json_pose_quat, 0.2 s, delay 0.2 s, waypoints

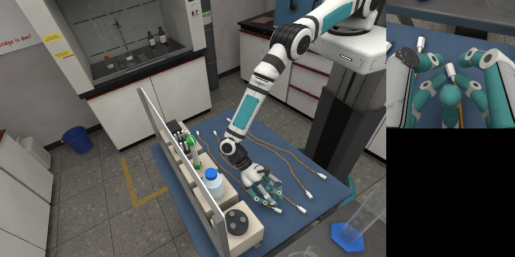R 557 394 54, -38 70 -60, 75 -16 -65, 26, tips 0 -28 146, 27 -9 147, 8 11 146, 12 -17 93, -14 -4 147. Base. Camera 798 718 775, -4 -75 -66, -96 20 -18
{"arm": {"position": [0.557, 0.394, 0.054], "rotation": [0.444, -0.760, -0.473, -0.030], "gripper": 0.026, "thumb": [0.000, -0.028, 0.146], "index": [0.027, -0.009, 0.147], "middle": [0.008, 0.011, 0.146], "ring": [0.012, -0.017, 0.093], "little": [-0.014, -0.004, 0.147]}, "base": [0.000, 0.000, 0.000]}

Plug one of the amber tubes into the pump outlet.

{"arm": {"position": [0.562, 0.396, 0.040], "rotation": [0.446, -0.758, -0.476, -0.031], "index": [0.027, -0.009, 0.146], "little": [-0.014, -0.003, 0.147]}, "base": [0.000, 0.001, 0.000]}
